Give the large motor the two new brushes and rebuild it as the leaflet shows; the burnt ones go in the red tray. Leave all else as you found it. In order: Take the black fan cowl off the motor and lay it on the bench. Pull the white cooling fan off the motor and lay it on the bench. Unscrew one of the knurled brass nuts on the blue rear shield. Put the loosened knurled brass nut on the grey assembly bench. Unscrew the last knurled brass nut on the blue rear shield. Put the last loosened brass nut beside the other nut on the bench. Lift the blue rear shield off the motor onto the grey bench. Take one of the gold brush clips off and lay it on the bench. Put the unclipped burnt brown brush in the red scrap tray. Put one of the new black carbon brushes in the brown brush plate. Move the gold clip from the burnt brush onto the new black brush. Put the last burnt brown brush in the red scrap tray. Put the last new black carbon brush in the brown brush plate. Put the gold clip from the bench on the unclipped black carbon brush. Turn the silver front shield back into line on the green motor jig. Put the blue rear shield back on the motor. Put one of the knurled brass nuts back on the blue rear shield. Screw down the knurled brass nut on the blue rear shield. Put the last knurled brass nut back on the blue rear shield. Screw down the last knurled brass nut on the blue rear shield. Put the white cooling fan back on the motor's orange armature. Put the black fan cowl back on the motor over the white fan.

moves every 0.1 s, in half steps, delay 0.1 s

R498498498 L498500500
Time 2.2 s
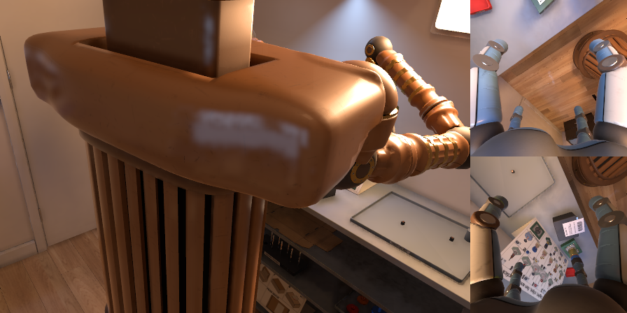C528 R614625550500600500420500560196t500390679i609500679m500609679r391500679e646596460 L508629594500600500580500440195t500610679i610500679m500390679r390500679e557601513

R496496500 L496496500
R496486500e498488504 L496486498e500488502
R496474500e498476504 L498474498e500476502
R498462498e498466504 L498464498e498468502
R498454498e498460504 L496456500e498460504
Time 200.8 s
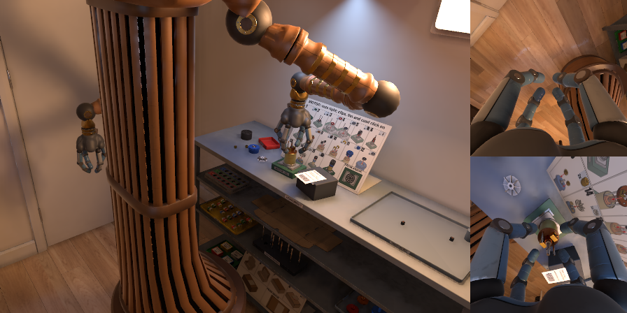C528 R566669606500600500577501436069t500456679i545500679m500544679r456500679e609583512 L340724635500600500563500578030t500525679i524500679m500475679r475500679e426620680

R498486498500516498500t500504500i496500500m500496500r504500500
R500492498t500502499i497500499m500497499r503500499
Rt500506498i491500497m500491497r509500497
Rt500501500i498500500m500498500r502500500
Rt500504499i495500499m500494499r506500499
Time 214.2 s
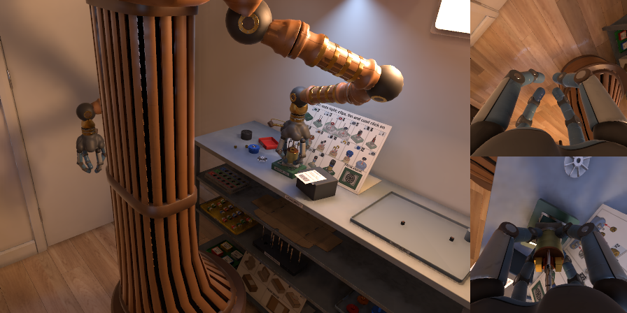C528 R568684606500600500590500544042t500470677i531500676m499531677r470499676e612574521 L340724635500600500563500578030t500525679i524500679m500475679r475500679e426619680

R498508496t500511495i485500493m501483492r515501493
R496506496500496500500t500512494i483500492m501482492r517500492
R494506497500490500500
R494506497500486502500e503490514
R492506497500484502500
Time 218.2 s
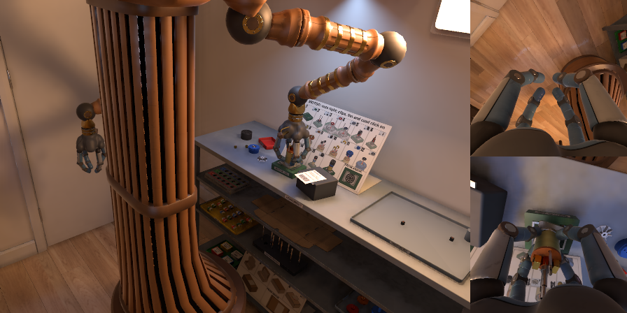C528 R567684606501600499488501599045t500467678i529504676m493531677r469492677e616552539 L340724635500600500563500578030t500525679i524500679m500475679r475500679e426619680

Rt500499500i501501500m499501500r498498500
Rt500498500i502501500m500502500r498499500
Rt500495499i507500500m501507500r494502500
Rt500489500i512497501m505512501r487505501
Ri512496502m506511502r489508502
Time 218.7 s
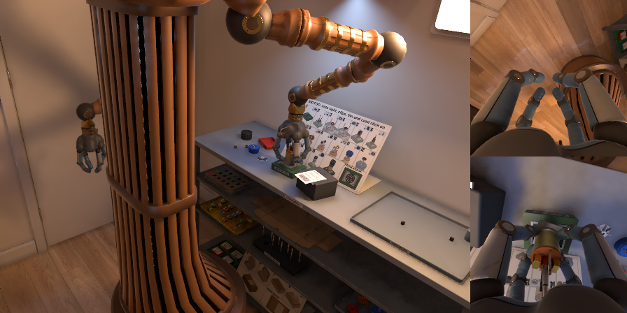C528 R566684606500600500489500599052t500462678i533505676m491534677r465490677e616552538 L340724635500600500563500578030t500525679i524500679m500475679r475500679e426619680

Rt500495501m506508502r494507502
Rt500503500i498498501m504497501r503506501
R498498498i497499501m503496501
R496498500t500504500i496499500m501495500r505501500
R496500502t500504501i497499500m501497500r505500500
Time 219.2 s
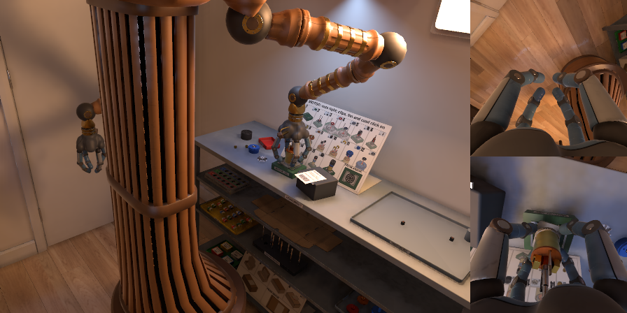C528 R566684606500600500489500599065t500456678i541501679m499541679r457500679e616553538 L340724635500600500563500578030t500525679i524500679m500475679r475500679e426619680

R496500502t500504501
R496500502t500501500m500498500r501500500
R496498502t500503498i494500498m500492497r507500497
Ri494500498
R498500498t500505498i493500498m500493497r509501497
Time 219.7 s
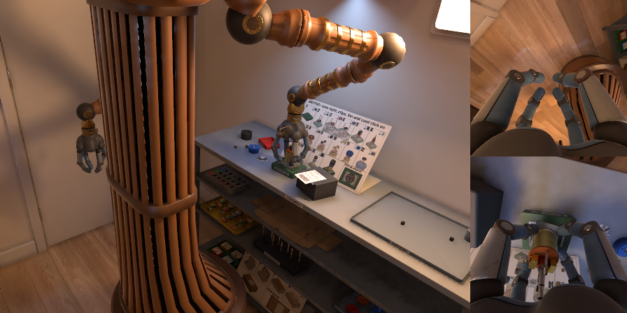C528 R566684607501600500489500599057t500460679i537500678m500536678r461499679e616553539 L340724635500600500563500578030t500525679i524500679m500475679r475500679e426619680

R503500494m500496499r507500498
R505500492t500505499i496500499m500496499r508499498
Rt500505499i496500499m500496499r508498498
Rt500506498i495500498m500494498r509497497
R500500496t500504498m499495498r508497497
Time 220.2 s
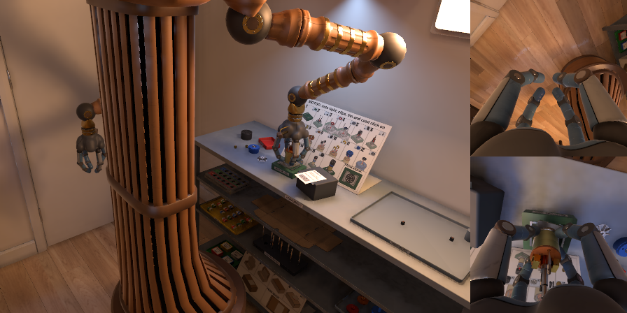C528 R566684607500600500488500599046t500464678i530500676m501529676r465501678e616553539 L340724635500600500563500578030t500525679i524500679m500475679r475500679e426619680

Rt500502499i499500499m499498499r505497498
Rt500501500i499500500m500499500r503498499
R503500494t500501500i499500500m500499500r501500500
Rt500499500i501500500m500501500r499500500
Ri501500500m500501500r498500500
Rt500498500i502500500m500502500r498499500
R500500496t500497500i503500500m500502500r497499500
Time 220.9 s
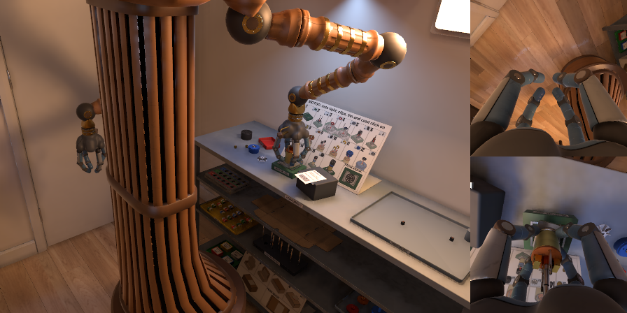C528 R566684606500600500489500599050t500462678i532500677m501531677r464502678e616553538 L340724635500600500563500578030t500525679i524500679m500475679r475500679e426619680

Rt500493500i510500500m500511500r493499500
Ri511500501m499515501r493499500
Rt500496501i509500502m499512502r494499501
R500490498i505500502m499505502
R500472498m500501501
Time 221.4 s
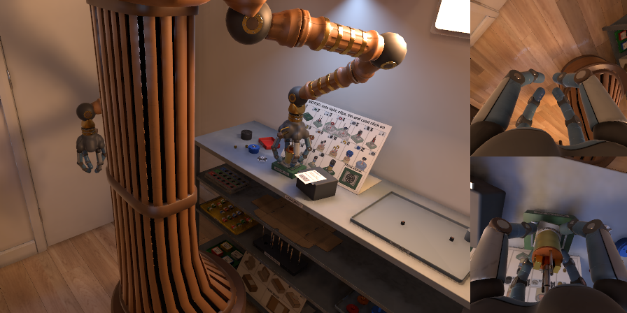C528 R566684606500600500489500599071t500455678i543500678m500545678r456500678e616553538 L340724635500600500563500578030t500525679i524500679m500475679r475500679e426619680

R500446498e506458499
R498420498i501500500r499500500e508438495
R498404498e509430487
R500398498e507424487
R500408498e503432488
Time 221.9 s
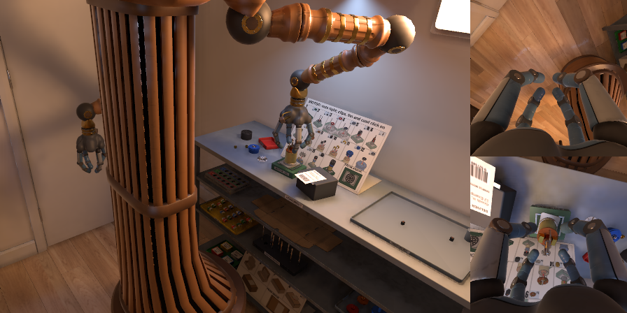C528 R566665606501600500489500599072t500455679i545500679m500546679r454500679e618540536 L340724635500600500563500578030t500525679i524500679m500475679r475500679e426619680

R498430498e501452490
R498456498e501468494
R502480498
R500496498
hold
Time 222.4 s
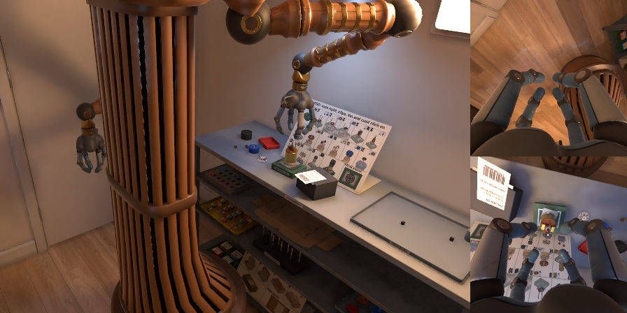C528 R566651606500600500489500599072t500455679i545500679m500546679r454500679e618528533 L340724635500600500563500578030t500525679i524500679m500475679r475500679e426619680

hold
Rt500498501i503500501m500502501r497500501
Rt500485504i521500505m500514504r479500505
Rt500463505i557500502m500537505r440500501
Rt500449501i584500485m500551501r426500491
Rt500454496i566500481m500547496r435500481
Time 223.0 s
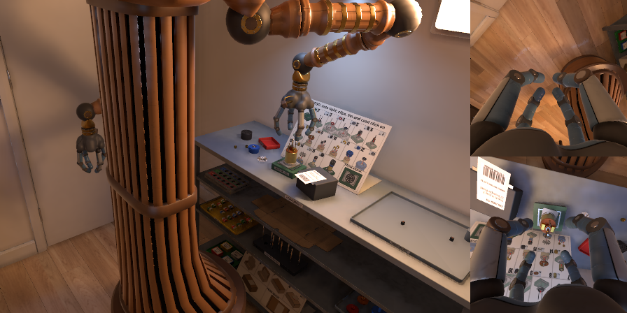C528 R566651606500600500489500599106t500437683i570500684m500562683r429500684e618528533 L340724635500600500563500578030t500525679i524500679m500475679r475500679e426619680

Rm500530495r457500478
Rt500489496i516500489m500514496
Ri513500490r487500490
Rt500499499m500501499
R500498496500504500500t500509500m500496500
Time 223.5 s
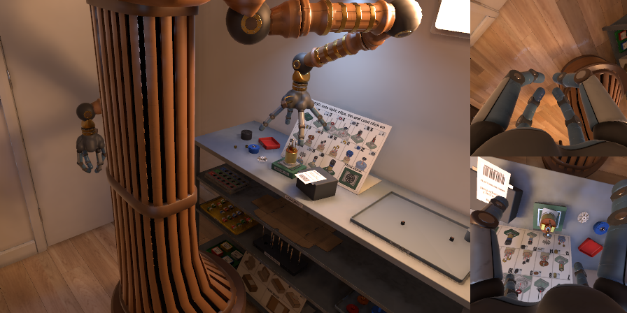C528 R566651606500600500489500599196t500391679i641500662m500609679r357500660e618528533 L340724635500600500563500578030t500525679i524500679m500475679r475500679e426619680

R500500496500510500500t500514500m500490500
R500500496500516500500t500512500m500488500
R501500494500526500500t500507500m500489500
R503500494500532500500t500505500m500489500
R503502492500534500500t500504500m500489500e503510488
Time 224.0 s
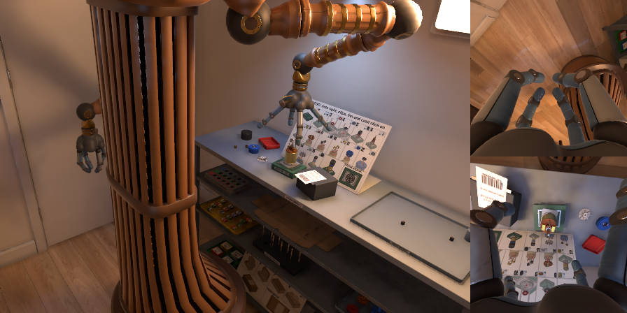C528 R567651606500600500502500600172t500405679i645500658m500596679r354500657e619530532 L340724635500600500563500578030t500525679i524500679m500475679r475500679e426619680

R503502492500536500500t500505500m500489500e503510488
R503502494500536500500t500507500m500489500e503512488
R503502494500536500500t500508500m500489500
R503502492500536500500t500508500m500489500
R503500492500536500500t500507500m500489500
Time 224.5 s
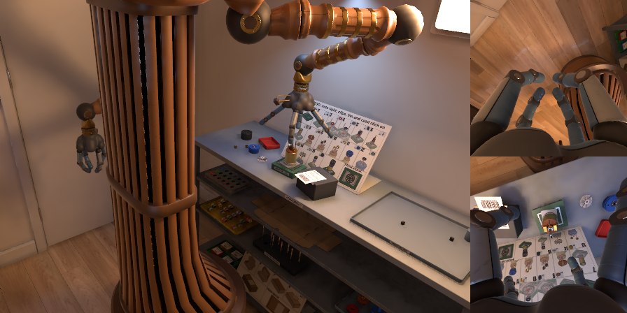C528 R567652605500600499535501594145t500415679i645500658m500579679r354500657e619533529 L340724635500600500563500578030t500525679i524500679m500475679r475500679e426619680

R503500494502536500500t500507500m500488500e501514486
R501502494502536500500t500508500m500488500
R503502494500536500500t500508500m500488500
R503500494500536500500t500509500m500488500
R503500494500534500500t500511500m500487500e501510490
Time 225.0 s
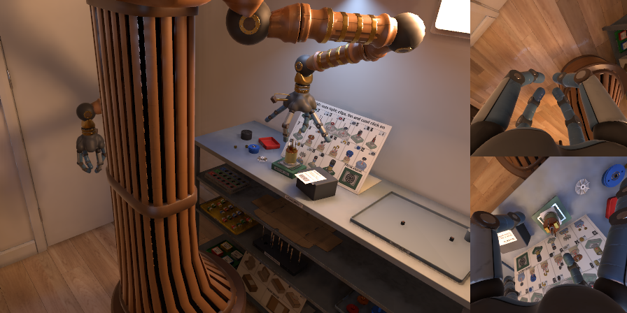C528 R568653604500600500566501575115t500427679i645500658m500562679r354500657e619538524 L340724635500600500563500578030t500525679i524500679m500475679r475500679e426620680

R501502494500528500500t500512500m500487500
R501502494500522498500t500512500m500487500
R500500496500514500500t500512500m500487500
R500498496500506500500t500512500m500487500
Rt500512500m500487500
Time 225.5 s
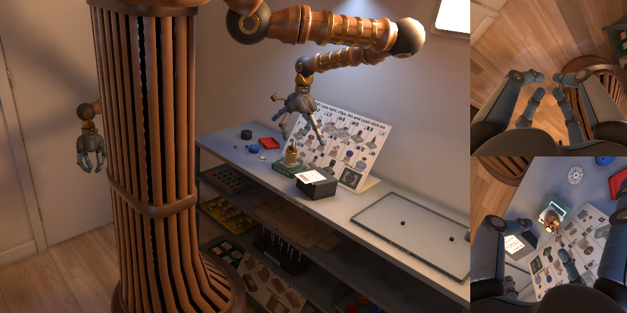C528 R569653603500600500582501557077t500446679i645500658m500542679r354500657e619541522 L340724635500600500563500578030t500525679i524500679m500475679r475500679e426620680

Rt500513500m500486500
Rt500513500m500486499
Rt500513500m500493499
Rt500513500m500494499
Rt500513500
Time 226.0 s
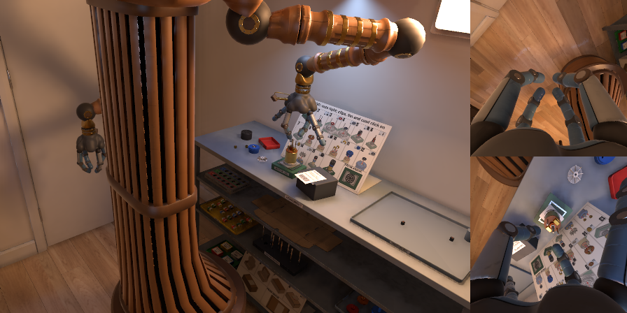C528 R569653603500600500583500556037t500466679i645500658m500523679r354500657e619541522 L340724635500600500563500578030t500525679i524500679m500475679r475500679e426620680

Rt500503498m500494498r501500500
Rt500502499m500499500r501500500
Rt500502499m500499499
Rt500509497i497500502m500491495r503500503
Rt500514494i494500505m500483490r504500504
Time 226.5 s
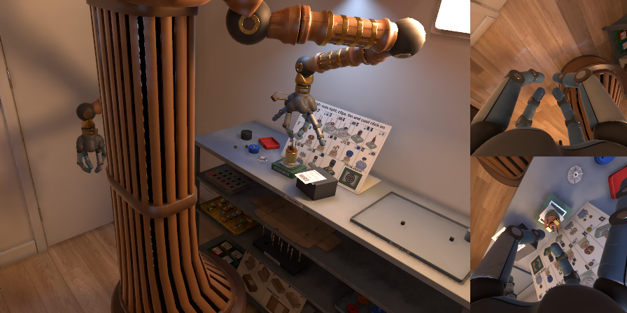C528 R569653603500600500583500556023t500477678i645500658m500519678r355500658e619541522 L340724635500600500563500578030t500525679i524500679m500475679r475500679e426620680

Rt500514493i492500506m500481489r508500506
Rt500493503i504500497m500509505r497500497
Rt500491506m500515509
Rr494500496
Rr497500498
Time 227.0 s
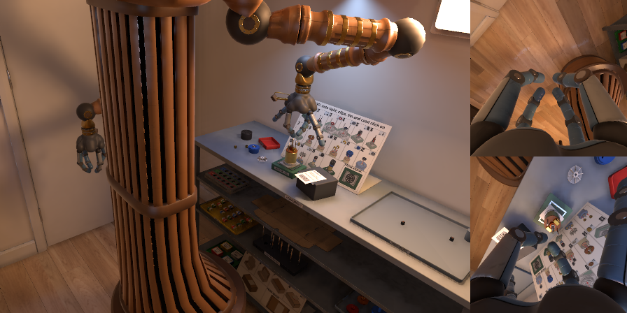C528 R569653603500600500583500556014t500481677i645500659m500514676r357500659e619541522 L340724635500600500563500578030t500525679i524500679m500475679r475500679e426620680

hold
Rm500501500
R500506498
R500524498
R498544498500498500500
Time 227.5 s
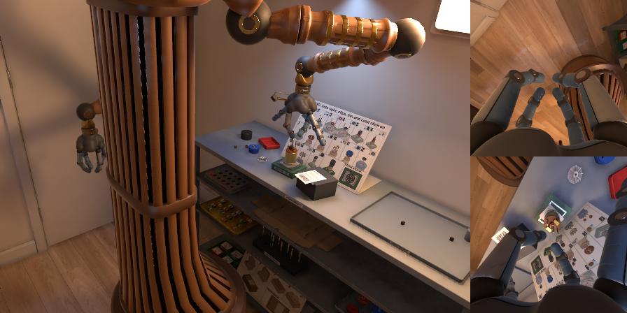C528 R569654603500600500583500556021t500480679i646500657m500520679r353500657e619541522 L340724635500600500563500578030t500525679i524500679m500475679r475500679e426620680

R498558498e495538514
R500560498e495536512
R500546498e495530508
R498526498e498518504
R498510496
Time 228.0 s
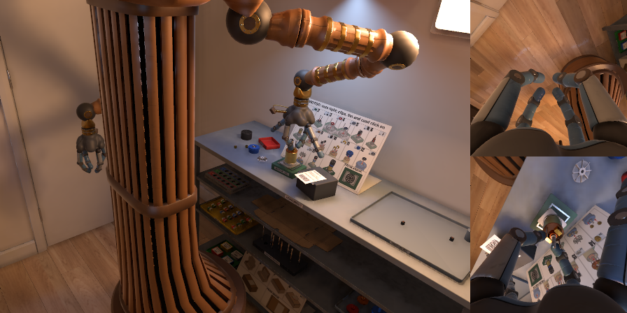C528 R569668603500600499582501557021t500480679i646500657m500520679r353500657e618550524 L340724635500600500563500578030t500525679i524500679m500475679r475500679e426619680

hold
hold
Rt500501500m500499500
Rt500505500m500495500
Rt500505500
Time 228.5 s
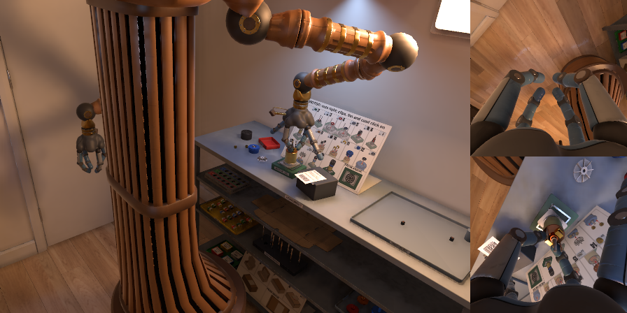C528 R569669603500600499582501557020t500481679i646500657m500520679r353500657e618551524 L340724635500600500563500578030t500525679i524500679m500475679r475500679e426620680

Rt500505500m500495500
Rt500502498m500497498
Rt500507495i497500502m500489493r503500503
Rt500512492i493500506m500482488r507500506
Rt500514492i493500506m500480488r509500508
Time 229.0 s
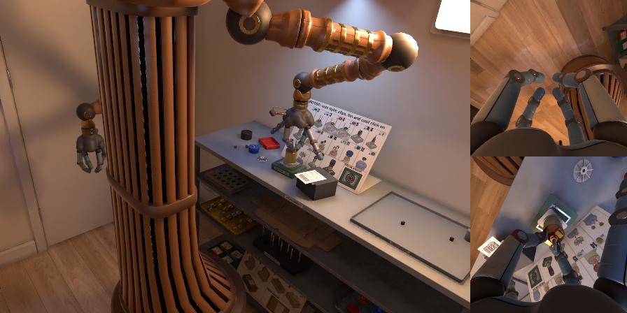C528 R569669603500600499582500557012t500484678i644500659m500516678r355500659e618551524 L340724635500600500563500578030t500525679i524500679m500475679r475500679e426620680

Ri492500506r508500506
Ri492500506r508500506
Ri492500506r508500506
Ri492500505r508500505
Ri492500505r507500505
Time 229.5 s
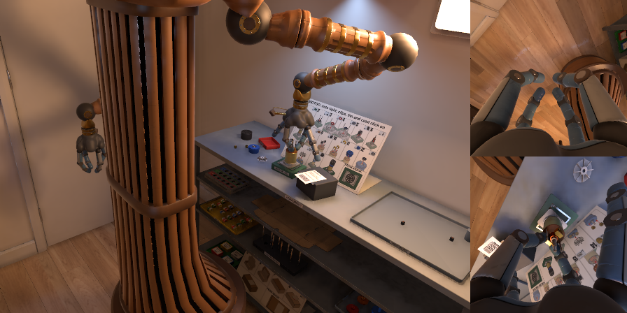C528 R569669603500600499582500557011t500485678i632500668m500515678r368500669e618551524 L340724635500600500563500578030t500525679i524500679m500475679r475500679e426620680

Ri493500504
R498502498502498496500t500519488i492500504m500472482r503500502
R498504496507498493500t500520487m500471480r499500499
R497504494509500489500i494500503
R495504494511500483500i494500503r500500499
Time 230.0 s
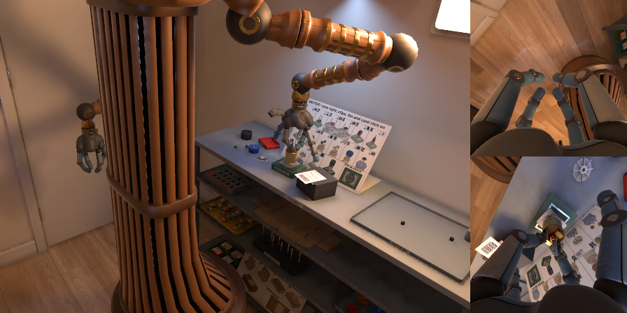C528 R569669603503600502582496558010t500486677i621500675m500516678r373500672e618552524 L340724635500600500563500578030t500525679i524500679m500475679r475500679e426620680

R495502494514500481500r503500502
R495502494516500481500t500518489r505500503
R495498494511500485500r505500503e498510502
R496492496r502500501
R502488498496500506500
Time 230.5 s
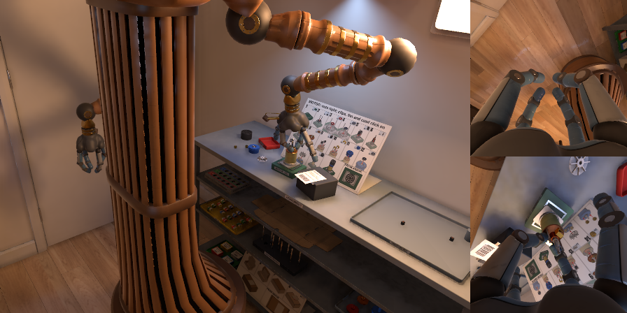C528 R568668602518598513580478556010t500486678i616500677m500516678r377500675e618555523 L340724635500600500563500578030t500525679i524500679m500475679r475500679e426619680

R504486500487500517500t500519488r501500500
R508486503484500523500
R506484504484500525500r502500501
R504488502489500517500r503500501e503476508
R502492500495500508500e501486506
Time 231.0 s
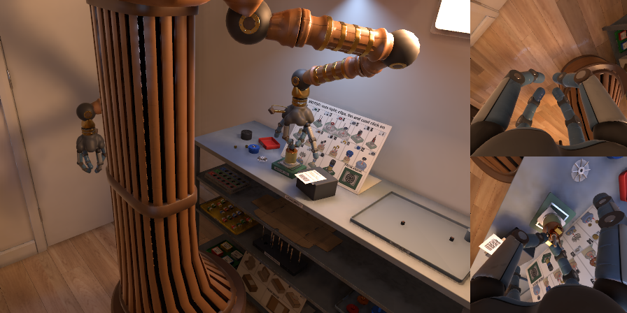C528 R569665603502600501582498558010t500486678i616500677m500516678r379500675e619549524 L340724635500600500563500578030t500525679i524500679m500475679r475500679e426619680

hold
Rm500470479r503500501
Rm500471480
R500494498t500516490m500475483
R500482498t500514492m500477486
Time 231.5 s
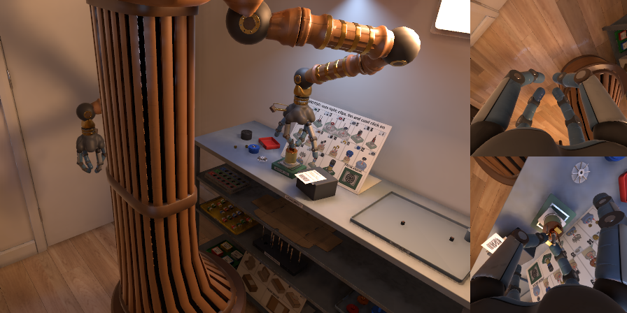C528 R569664603500600500582500558010t500486678i616500677m500515678r384500677e619547524 L340724635500600500563500578030t500525679i524500679m500475679r475500679e426619680

R498464498t500513493m500479487
R498446498t500512493m500480488
R488444501m500481489e501466506
R469452505t500512493m500482489e500472520
R442468515m500482490e496490546
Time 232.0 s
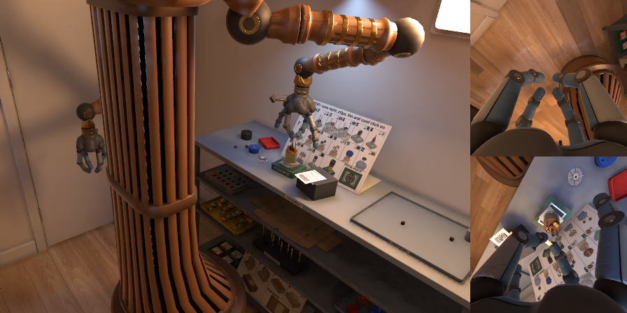C528 R567653603500600500582500558011t500485678i616500677m500515678r384500677e619541523 L340724635500600500563500578030t500525679i524500679m500475679r475500679e426620680

R418486525t500511494m500483490
R401500530
R399506533e478536594
R400514538e469536602
R404524542500498500500e461548601
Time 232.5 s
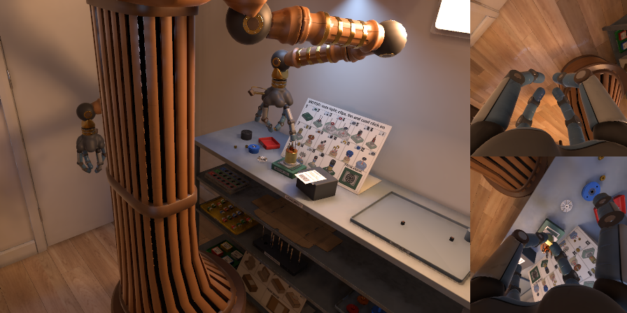C528 R543651612500600500582500558011t500485678i616500677m500516678r384500677e616545543 L340724635500600500563500578030t500525679i524500679m500475679r475500679e426619680

R412538547e456552597
R421550551502496502500e450554588
R431560554502494502500e447556578
R439566557502494500500e444558571
R443568557502494500500e442554565
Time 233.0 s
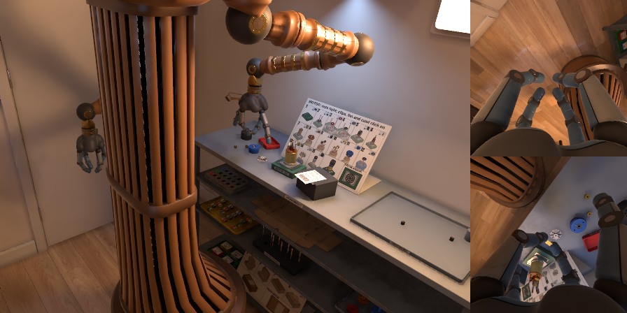C528 R521665627500600499580501560011t500485678i616500677m500516678r384500677e604559569 L340724635500600500563500578030t500525679i524500679m500475679r475500679e426619680

R445570558502494500500e441550561
R449572554502494500500e439550553
R454572548e442550543
R469570533504498500500e456544526
R487568515504498500500e471540510
